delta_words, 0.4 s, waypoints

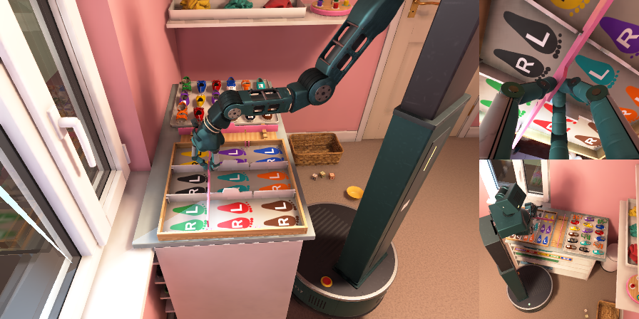R -100 665 750, -2 100 3, 100 1 5, 0, tips 0 -12 152, 5 3 151, -5 3 150. Base. Camera 758, 0 65 76, 100 1 0

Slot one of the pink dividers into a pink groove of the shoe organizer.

R down 14 near 1 tipaway 0 open 35t500528481i468482468m531483471 B500500500
